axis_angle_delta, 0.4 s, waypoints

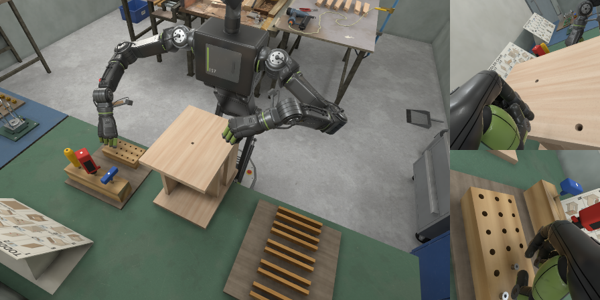R 497 -355 878, 13 -13 -98, 70 71 0, 10, tips 18 29 106, 18 65 108, 6 43 73, -9 40 65, -21 40 58. L 452 189 1143, 10 -34 -94, -49 80 -34, 0, tips 21 -44 80, 18 -48 125, 7 -44 74, -10 -40 67, -22 -39 59. Base. Camera 995 379 1778, -60 -22 -77, -41 91 6

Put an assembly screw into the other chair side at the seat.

right position: -0.1 -0.1 -0.2; gripper: 1.0; thumb: 0.0 -0.1 0.1; index: 0.0 0.0 0.0; middle: 0.0 0.0 0.1; ring: 0.0 0.0 0.2; little: 0.0 -0.1 0.1
left position: 0.0 0.0 0.0; rotation: -0.94 0.34 0.01 0.1; thumb: 0.0 -0.1 0.1; index: -0.1 -0.1 0.0; middle: 0.0 0.0 0.0; ring: 0.0 0.0 0.0; little: 0.0 0.0 0.0
base: 0.0 0.0 0.0
